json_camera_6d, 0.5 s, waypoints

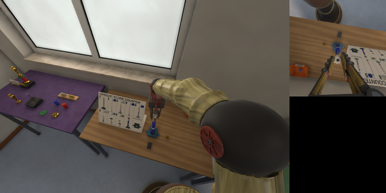R 69 129 788, 0 64 77, -100 -6 5, 26. Camera 995, 0 -64 -76
{"arm": {"position": [0.069, 0.129, 0.788], "rotation": [-0.076, 0.763, -0.642, -0.997, -0.057, 0.051], "gripper": 0.026}}

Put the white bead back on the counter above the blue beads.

{"arm": {"position": [0.069, 0.166, 0.831], "rotation": [-0.076, 0.764, -0.641, -0.997, -0.056, 0.051], "gripper": 0.017}}
